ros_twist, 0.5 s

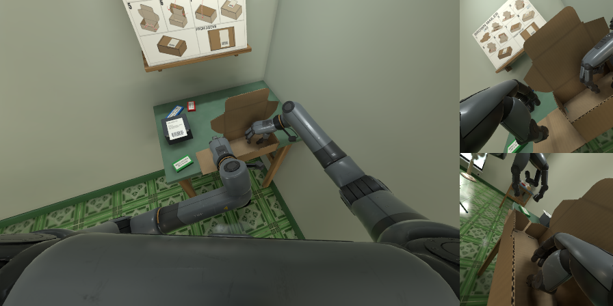R 572 -97 824, 1 23 -97, 6 97 23, 26, tips 17 26 124, 25 68 125, 6 68 124, -13 40 67. L 449 45 914, 35 14 -93, -84 -38 -37, 44, tips 17 -16 124, 26 -77 125, 6 -77 125, -13 -40 66. Base. Head 2 58. Camera 113 3 1446, 53 2 -85, 3 -100 0

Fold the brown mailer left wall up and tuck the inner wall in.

right_twist: {linear: {x: 0.000, y: 0.000, z: 0.000}, angular: {x: 0.00, y: 0.00, z: 0.00}}
right_gripper: {position: 0.037}
right_thumb: {thumb_x: 0.001, thumb_y: -0.002, thumb_z: -0.002}
right_index: {index_x: 0.000, index_y: 0.000, index_z: 0.000}
right_middle: {middle_x: 0.000, middle_y: 0.000, middle_z: 0.000}
right_ring: {ring_x: 0.000, ring_y: 0.000, ring_z: 0.000}
left_twist: {linear: {x: -0.070, y: 0.058, z: -0.077}, angular: {x: 0.26, y: -0.59, z: 0.01}}
left_gripper: {position: 0.044}
left_thumb: {thumb_x: 0.000, thumb_y: 0.000, thumb_z: 0.000}
left_index: {index_x: 0.000, index_y: 0.000, index_z: 0.000}
left_middle: {middle_x: 0.000, middle_y: 0.000, middle_z: 0.000}
left_ring: {ring_x: 0.000, ring_y: 0.000, ring_z: 0.000}
cmd_vel: {linear: {x: 0.000, y: 0.000}, angular: {z: 0.000}}
head: {pan: 0.00, tilt: 0.00}
